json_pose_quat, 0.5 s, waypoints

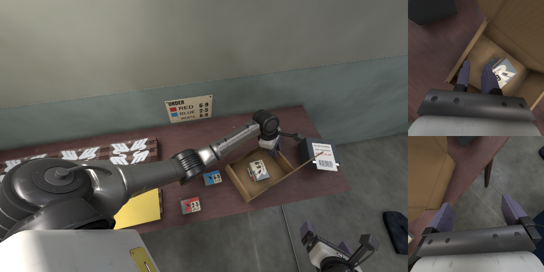R 456 -195 195, 64 22 -74, 33 -94 0, 94. L 620 81 113, 14 -52 -85, -96 -26 1, 26. Base. Camera 202 50 778, 31 37 -88, 77 -64 0
{"right": {"position": [0.456, -0.195, 0.195], "rotation": [0.060, -0.919, -0.158, -0.357], "gripper": 0.094}, "left": {"position": [0.620, 0.081, 0.113], "rotation": [0.171, 0.764, -0.583, 0.219], "gripper": 0.026}, "base": [0.000, 0.000, 0.000]}

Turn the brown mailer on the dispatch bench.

{"left": {"position": [0.659, 0.090, 0.115], "rotation": [0.216, 0.618, -0.733, 0.186]}}
